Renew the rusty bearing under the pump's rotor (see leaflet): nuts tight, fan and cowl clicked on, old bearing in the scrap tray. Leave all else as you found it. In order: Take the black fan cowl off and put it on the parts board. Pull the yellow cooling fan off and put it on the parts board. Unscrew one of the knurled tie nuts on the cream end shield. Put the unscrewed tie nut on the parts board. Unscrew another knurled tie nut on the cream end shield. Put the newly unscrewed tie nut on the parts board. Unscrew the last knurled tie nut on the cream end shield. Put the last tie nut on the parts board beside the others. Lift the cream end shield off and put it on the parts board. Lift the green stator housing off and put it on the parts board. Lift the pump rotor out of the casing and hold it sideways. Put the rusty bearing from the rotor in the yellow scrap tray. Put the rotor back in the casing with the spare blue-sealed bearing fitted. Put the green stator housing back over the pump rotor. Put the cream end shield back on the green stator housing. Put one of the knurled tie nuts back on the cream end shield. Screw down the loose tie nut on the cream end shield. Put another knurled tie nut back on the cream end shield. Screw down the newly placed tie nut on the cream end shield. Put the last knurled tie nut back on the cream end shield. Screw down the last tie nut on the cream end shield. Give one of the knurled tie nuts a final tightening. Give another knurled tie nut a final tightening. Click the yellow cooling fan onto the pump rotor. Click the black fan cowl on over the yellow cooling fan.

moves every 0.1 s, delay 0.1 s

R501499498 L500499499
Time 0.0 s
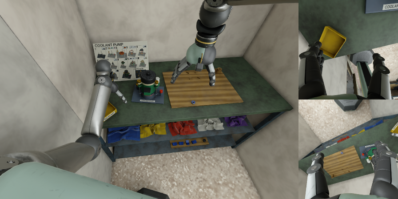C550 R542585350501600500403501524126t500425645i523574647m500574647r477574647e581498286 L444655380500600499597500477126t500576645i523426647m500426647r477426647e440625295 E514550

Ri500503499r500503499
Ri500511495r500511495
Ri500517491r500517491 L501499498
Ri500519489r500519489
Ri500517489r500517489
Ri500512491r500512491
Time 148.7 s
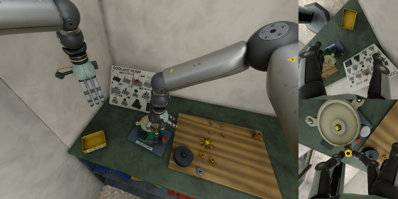C545 R509646345500600500592500540017t500482645i523602629m500517647r477599632e565529319 L435597362500600500448500585126t500576645i523426647m500426647r477426647e400511298 E499545

R500501498501446500500
R500498498500458500500
R501494498500480500500
R501493499
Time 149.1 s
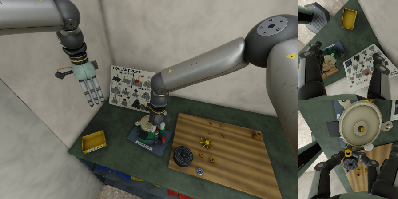C545 R509645345500600500541500591017t500482645i523602629m500517647r477599632e562526319 L435597362500600500448500585126t500576645i523426647m500426647r477426647e400511298 E499545

hold
Rt500500501m500502501
Rm500503501
hold
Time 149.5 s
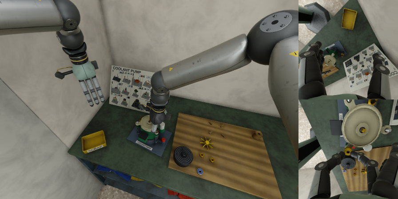C545 R509644345500600500538500593012t500483644i523602629m500513645r477599632e563525318 L435597362500600500448500585126t500576645i523426647m500426647r477426647e400511298 E499545

R501499498500514500500
R501499498499536500500
R502499499499551500500
R502499499500555500500
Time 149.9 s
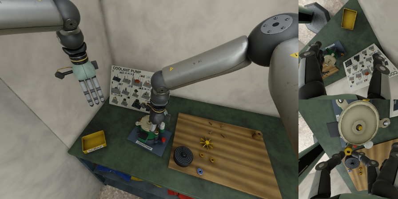C545 R509644345500600500560500580015t500483645i523602629m500515646r477599632e565527319 L435597362500600500448500585126t500576645i523426647m500426647r477426647e400511298 E499545

R502499499500555500500
R501499498499555500500
R501499499499555500500
R500500499499555499500
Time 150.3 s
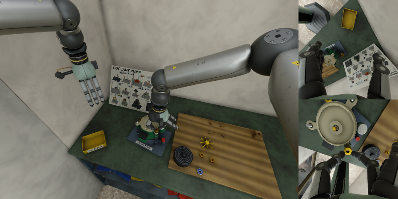C545 R509644345500600500599500510015t500483645i523602629m500515646r477599632e569534320 L435597362500600500448500585126t500576645i523426647m500426647r477426647e400511297 E499545

R500500498499555499500
R500499498500555500500
R501499499500555500500e504512501
R501499499500555500500
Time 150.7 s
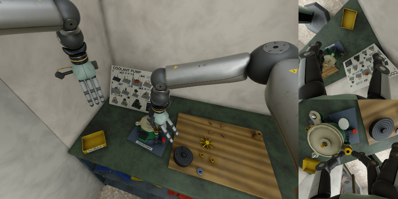C545 R509644344500600500574500433015t500483645i523602629m500515646r477599632e572541321 L435597362500600500448500585126t500576645i523426647m500426647r477426647e400511297 E499545

R500499498499555500500e498508501
R501500498499555499500e496503501
R500500499500555499500e497498500
R500500499500555500500e498500500
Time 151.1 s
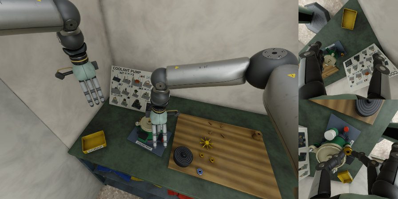C545 R509644344500600500501500400015t500483645i523602629m500515646r477599632e573544321 L435598362500600500448500585126t500576645i523426647m500426647r477426647e400511298 E499545

R500498499499555500500e499504501
R500498499499555500500e497501501
R500501499500556500500
R501500499500555500500e497501500
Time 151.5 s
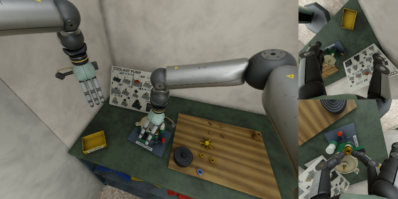C545 R509644344500600500427500432015t500483645i523602629m500515646r477599632e573544321 L435598362500600500448500585126t500576645i523426647m500426647r477426647e400511298 E499545

R501499499499555500500e498498500
R500498499499555500500e497497500
R501502499500540500500e498499500
R501507499500518500500
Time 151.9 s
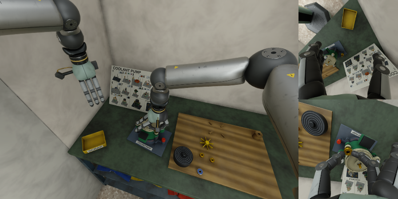C545 R509644345500600499400500508015t500483645i523602629m500515646r477599632e573543321 L435597362500600500448500585126t500576645i523426647m500426647r477426647e400511297 E499545

R501507498500490500500
R501503498501464500500
R501503498501448500500
R500502499500444500500
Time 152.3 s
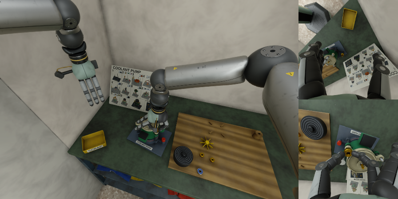C545 R509645345500600500400500500016t500482645i523602629m500516646r477599632e572542321 L435597362500600500448500585126t500576645i523426647m500426647r477426647e400511298 E499545

R500501499500443501500t500500499
R500501498501444501500
R500501498501443500500m500499501
R500501498500443500500e489486499
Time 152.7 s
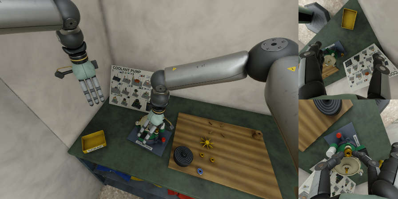C545 R509645345500600500432500427018t500481645i523602629m500517646r477599632e570537321 L435597362500600500448500585126t500576645i523426647m500426647r477426647e400511298 E499545

R500500498500443501500
R500500498501444501500t500502500
R500500498501443500500m500498499
R500500498501443500500t500503500e493496500
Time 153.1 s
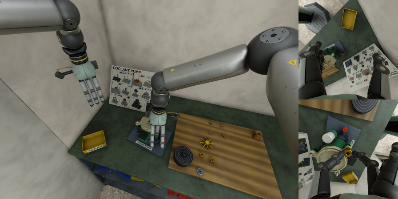C545 R509646345500600500509500400019t500481645i523602629m500517648r477599632e567532320 L435597362500600500448500585126t500576645i523426647m500426647r477426647e400511298 E499545

R500500498500444501500e497499500
R501501498500444501500t500504499m500497499e498500500
R501500498501444500500e499504501
R501500498501445500500
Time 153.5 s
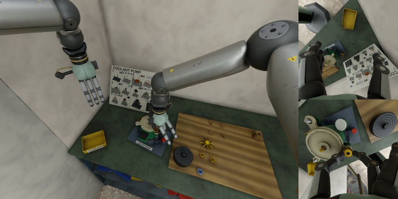C545 R509646345500600500580500441019t500481645i523602629m500517647r477599632e565529319 L435597362500600500448500585126t500576645i523426647m500426647r477426647e400511297 E499545

R501501498500444500500t500504499e499503501
R501500498500444500500m500496498e499504501
R501500499501445500500m500495498e501507502
R501500499501444500500
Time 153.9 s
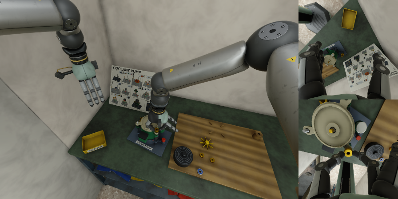C545 R509646345500600500598500519018t500482645i523602629m500518647r477599632e565529319 L435597362500600500448500585126t500576645i523426647m500426647r477426647e400511297 E499545

R501500499500445501500
R501500499500445501500m500494498
R500500499501458500500t500504499
R500500499501481500500m500493498
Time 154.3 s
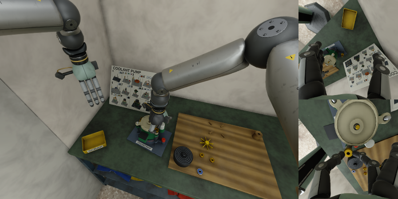C545 R509646345500600499552501586018t500482645i523602629m500518647r477599632e563527319 L435598362500600500448500585126t500576645i523426647m500426647r477426647e400511298 E499545

R501500499
hold
Rt500503499
Rt500499499m500497498
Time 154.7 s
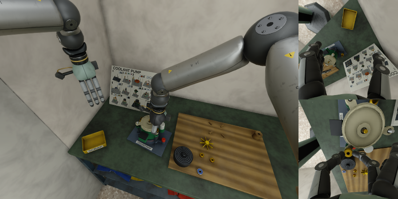C545 R509646345500600500536500593018t500482645i523602629m500518647r477599632e562525319 L435598362500600500448500585126t500576645i523426647m500426647r477426647e400511298 E499545

Rt500495499m500500498
Rt500494499m500501498
Rt500494500m500502499
Rm500503500
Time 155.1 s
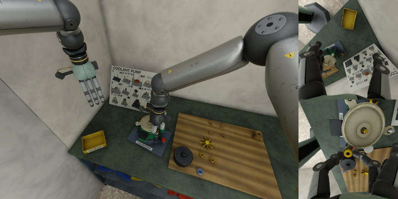C545 R509646345500600500537500593023t500478644i523602629m500518645r477599632e562526318 L435598362500600500448500585126t500576645i523426647m500426647r477426647e400511298 E499545

Rt500498501m500504501
hold
hold
R501497499m500501501
R501495499
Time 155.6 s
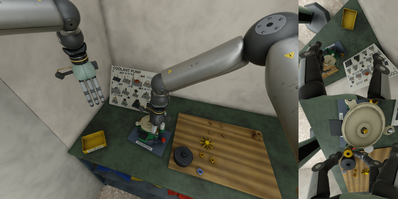C545 R509646345500600500537500593029t500475645i523602629m500522646r477599632e562526319 L435598362500600500448500585126t500576645i523426647m500426647r477426647e400511298 E499545

R501495499500512500500
R501497498500530500500
R502499498499541500500
R502500499499544500500
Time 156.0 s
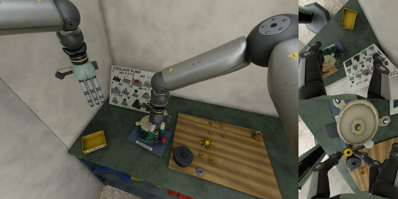C545 R509645345500600500562500578030t500475645i523602629m500523647r477599632e564526319 L435598362500600500448500585126t500576645i523426647m500426647r477426647e400511298 E499545

R502500499500544500500
R501499499500544499500
R501499498499544499500
R501500499500544500500
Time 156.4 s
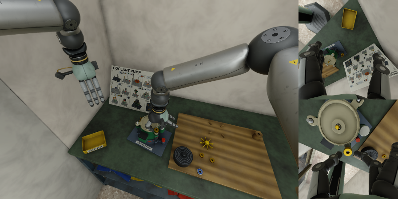C545 R509645345500600500597500523030t500475645i523602629m500523647r477599632e567532320 L435598362500600500448500585126t500576645i523426647m500426647r477426647e400511298 E499545

R501501499500532500500
R501503498500515500500
R501504499
R500504499
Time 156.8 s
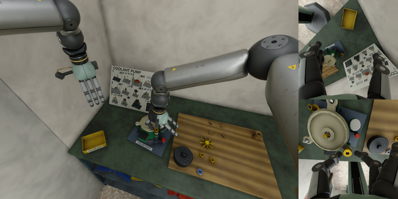C545 R510646345500600500599500484030t500475645i523602629m500523647r477599632e569536321 L435598362500600500448500585126t500576645i523426647m500426647r477426647e400511298 E499545

R500503499
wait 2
Rr500503497
Rt500504500m500496500
Rt500505500m500495500
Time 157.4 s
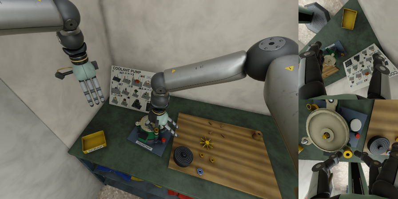C545 R509647345500600500599500485030t500475645i523602629m500523647r477599632e569537321 L435598362500600500448500585126t500576645i523426647m500426647r477426647e400511298 E499545

Rt500505500m500495500
Rt500503500m500498500r500504496
Rt500503499i500499501m500495498r500504497
Rt500506497i500495504m500490496r500501499
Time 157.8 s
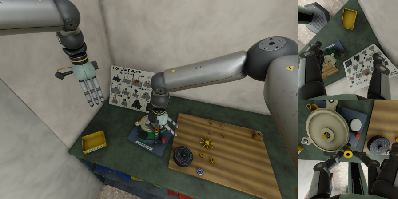C545 R509647345500600500599500485023t500479645i523602629m500519647r477598633e569537321 L435598362500600500448500585126t500576645i523426647m500426647r477426647e400511298 E499545

Rt500509496i500494505m500486494r500497503
Ri500494505m500487495r500493505
Rt500509497i500494505m500487495r500494505
Ri500493505m500487496r500493505
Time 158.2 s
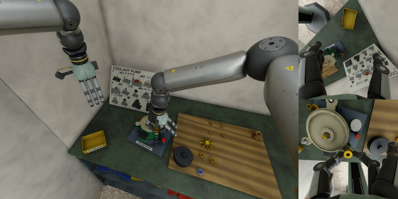C545 R509647345500600500599500485019t500480644i523596634m500517646r477595635e569537321 L435598362500600500448500585126t500576645i523426647m500426647r477426647e400511298 E499545

Ri500493505r500493504
Ri500493504r500494504
R501499498500489500500i500493504r500494504
R501499499500472500500i500493504r500493504e493491499
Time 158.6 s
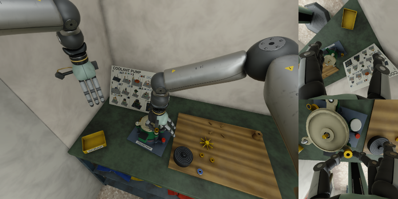C545 R509647345500600500599500487019t500480644i523588640m500517646r477588640e569537321 L435598362500600500448500585126t500576645i523426647m500426647r477426647e400511298 E499545

R501499499500462500500i500493504r500496502
R500499499501460501500i500493504
R500499499501459501500m500487495r500498501
R500499499500459500500
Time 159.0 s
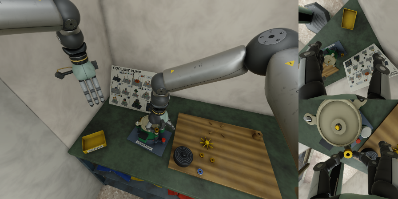C545 R510647345500600500591500541019t500480644i523581644m500517646r477583643e567533320 L435597362500600500448500585126t500576645i523426647m500426647r477426647e400511297 E499545

R500499498500459500500
R500498499501459501500
R500496498501470501500
R501491498500486500500
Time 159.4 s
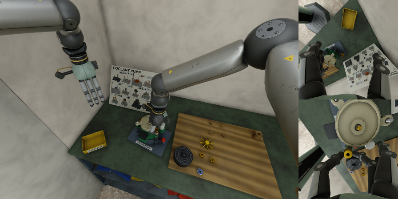C545 R509647345500600500552500586019t500480644i523579645m500517646r477581644e563528319 L435597362500600500448500585126t500576645i523426647m500426647r477426647e400511297 E499545

R504487497500498500500
R509484496500502500500e507487495
R522489491500505500500
R537498485500508500500
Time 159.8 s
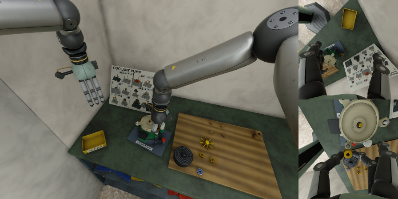C545 R512641344500600500548500588019t500480644i523579645m500517646r477581644e565523317 L435597362500600500448500585126t500576645i523426647m500426647r477426647e400511297 E499545

R546507482500512500500e546509495
R548512482500515500500e552519494
R549515481500518500500e554527491
R548516481499519499500e554530487
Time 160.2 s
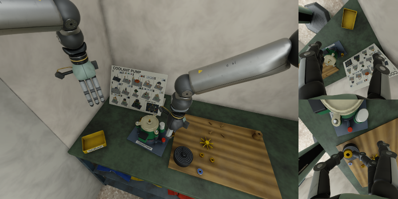C545 R531645336500600500564500577019t500480644i523579645m500517646r477581644e583526315 L435597362500600500448500585126t500576645i523426647m500426647r477426647e400511298 E499545

R547517481499520499500e551531483
R547517481500522499500e552534477
R547518481500523499500e550536472
R547519481500523500500
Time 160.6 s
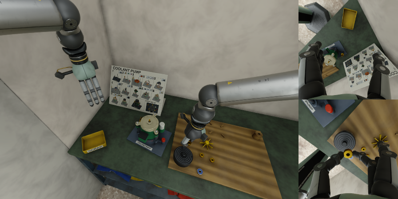C545 R552653329500600500585500553019t500480644i523579645m500517646r477581644e607540307 L435597362500600500448500585126t500576645i523426647m500426647r477426647e400511297 E499545

R546520481500523500500e539524466
R545520481500523499500e534524466
R545521481500521499500e529518465
R544522482500519499500e526512466
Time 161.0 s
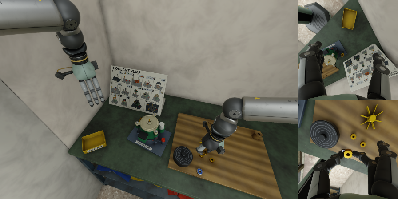C545 R571662321500600499598501520019t500480644i523579645m500517646r477581644e625552292 L435597362500600500448500585126t500576645i523426647m500426647r477426647e399511298 E499545

R543523482500517499500e523514465
R542525482501516499500e519514466
R538526484501513499500e514512472
R532527486500509500500e509508481
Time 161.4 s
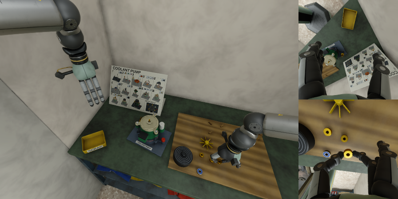C545 R590673314500600500600500495019t500480644i523579645m500517646r477581644e635558276 L435597363500600500448500585126t500576645i523426647m500426647r477426647e399511298 E499545

R520524491500505500500e502509493
R507520496e499507502
R499515498
R498509500
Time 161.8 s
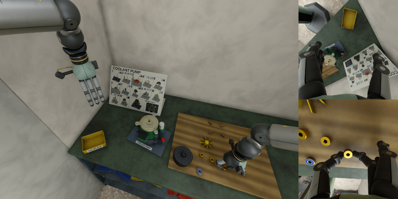C545 R597684311500600500599500489019t500480644i523579645m500517646r477581644e637561271 L435597363500600500448500585126t500576645i523426647m500426647r477426647e399511298 E499545

R499504499500501500500
hold
hold
hold
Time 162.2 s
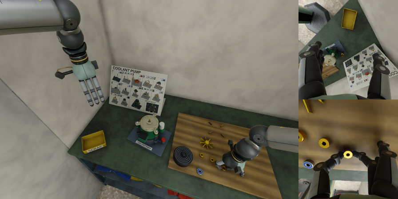C545 R597686311500600500599500488019t500480644i523579645m500517646r477581644e637562272 L435597363500600500448500585126t500576645i523426647m500426647r477426647e400511298 E499545

R499500499t500508498r500499500
Rt500504499m500494498
Rt500500499m500500501r500501500
Rt500499500m500501500r500501500
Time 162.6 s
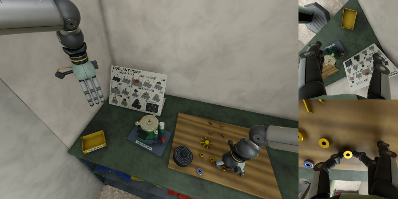C545 R597686311500600500599500488020t500480644i523579645m500517646r477580644e636562273 L435597363500600500448500585126t500576645i523426647m500426647r477426647e400511298 E499545

hold
Rt500499500m500501499
Rt500498500m500501500
Rt500494500i500503499m500506500r500502499
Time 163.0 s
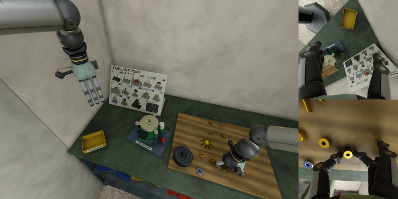C545 R597686311500600500599500488023t500478644i523579645m500519646r477581644e636562273 L435597363500600500448500585126t500576645i523426647m500426647r477426647e400511298 E499545

Rt500490500i500513493m500510500r500511493
Rt500488500i500517489m500513500r500512493
Rt500487500i500515490m500513500r500512492
Rt500487500i500512491m500513500r500511492
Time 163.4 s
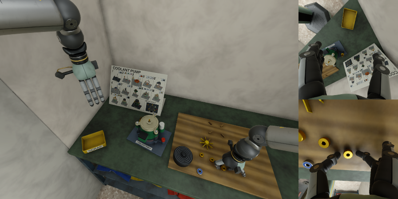C545 R597686311500600500599500488042t500469644i523591638m500529646r477591638e636562273 L435597363500600500448500585126t500576645i523426647m500426647r477426647e400511298 E499545

Rt500487500i500509493m500512500r500505496
Rt500491500r500505496
Ri500503497r500504496
Rr500505496
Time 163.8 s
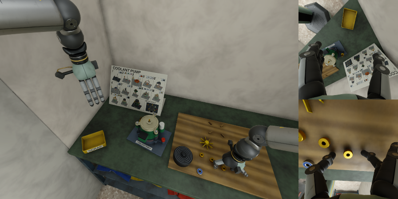C545 R597686311500600500599500488067t500457645i523602630m500542646r477598633e636562273 L435597363500600500448500585126t500576645i523426647m500426647r477426647e400511298 E499545

Ri500501499
Ri500503497
Rr500504497
R500498499
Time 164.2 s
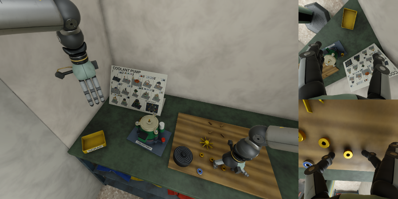C545 R597686311500600500599500488069t500455644i523600631m500543646r477601631e636562273 L435597363500600500448500585126t500576645i523426647m500426647r477426647e400511298 E499545

hold
R499493499r500501499
R499485499
R490476504501504500500
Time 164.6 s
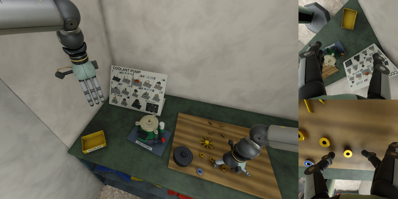C545 R597684311500600500599500488070t500455645i523600631m500543646r477603629e637562272 L435597363500600500448500585126t500576645i523426647m500426647r477426647e400511298 E499545

R476470511500510500500
R465469517500516500500
R459473520500521500500
R456475521500525500500e479495537
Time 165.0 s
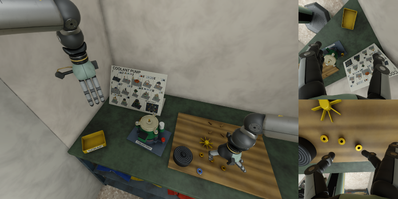C545 R586672316500600500595500470070t500455644i523600631m500543646r477603629e635559275 L435597363500600500448500585126t500576645i523426647m500426647r477426647e399511298 E499545

R455476521500529500500e476492539
R455476521500532500500
R455478520499534501500
R455479521500537501500
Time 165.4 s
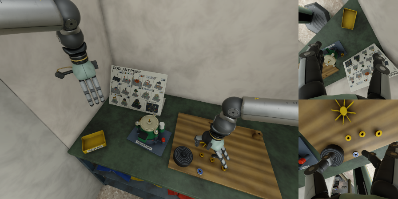C545 R567661326500600500573500432070t500455644i523600631m500543646r477603629e626556291 L435597363500600500448500585126t500576645i523426647m500426647r477426647e400511298 E499545

R455480521500539500500
R454480521499540500500e461493534
R454481522499540500500e459486532 Le502499502
R454482522500539500500e457482529
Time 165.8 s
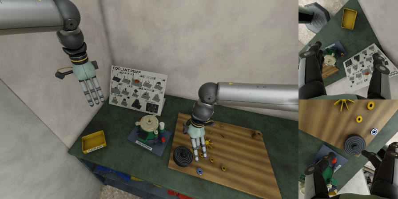C545 R547653335500600499523500403070t500455644i523600631m500543646r477603629e611555305 L435598362500600500448500585126t500576645i523426647m500426647r477426647e400511298 E499545

R454483521500538500500e454479526
R454482521500536500500e454481522
R454484521500534500500e451485519
R454486521500531500500e450490516
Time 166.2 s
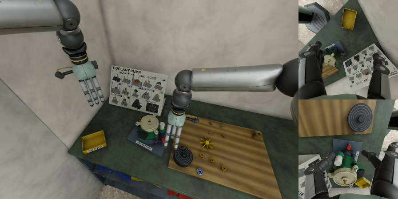C545 R528646345500600499468500405070t500455644i523600631m500543646r477603629e592546316 L435597362500600500448500585126t500576645i523426647m500426647r477426647e400510297 E499545

R453487522500528501500e449493513
R456491521500524501500e450492509
R459495520500519500500e451496506
R469501515500513500500
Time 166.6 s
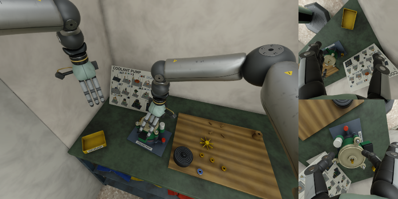C545 R508641355500600500434500425070t500455644i523600631m500543646r477603629e570542321 L435597362500600500448500585126t500576645i523426647m500426647r477426647e400510297 E499545

R480506508500508500500
R492507503501504500500
hold
R502500499
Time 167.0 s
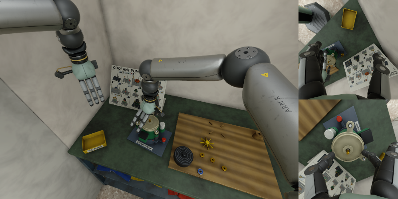C545 R500643359501600500426500433070t500455644i523600631m500543646r477603629e559544322 L435597362500600500448500585126t500576645i523426647m500426647r477426647e401510297 E499545

hold
hold
Rt500498501i500502498m500502501r500498502
Rt500490503i500494504m500511502r500491507
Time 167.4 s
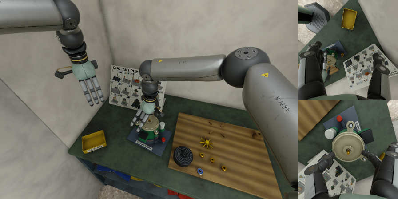C545 R500643359500600500426500433070t500455645i523600631m500543646r477603629e558544322 L435597362500600500448500585126t500576645i523426647m500426647r477426647e400510297 E499545

Rt500479503i500484511m500521502r500481514
Rt500476501i500478513m500523501r500475515
Rt500479498i500483508m500521498r500479511
Rt500486497i500492503m500513498
